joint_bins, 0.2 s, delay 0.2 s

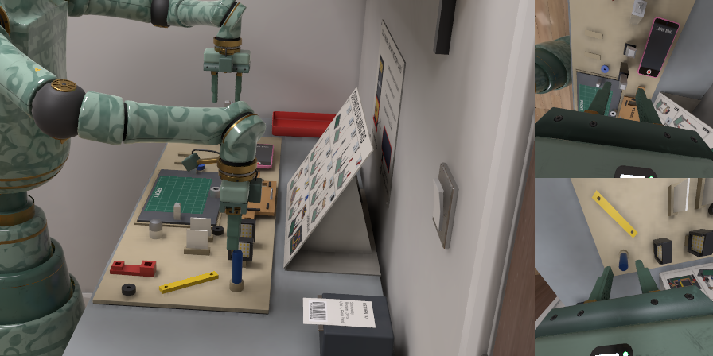R joints 78 44 -79 65 111 -101 51, 567 -365 117, -1 0 -100, 0 100 0, 41. L joints 78 42 -71 98 120 -123 5, 495 219 197, -1 0 -100, 100 0 -1, 44. Torso joints 357. Base. Camera 656 -1549 741, -3 92 -39, 100 5 4

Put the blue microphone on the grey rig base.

128 128 128 128 128 128 128 94 128 128 128 128 128 128 128 102 128 128 128 128
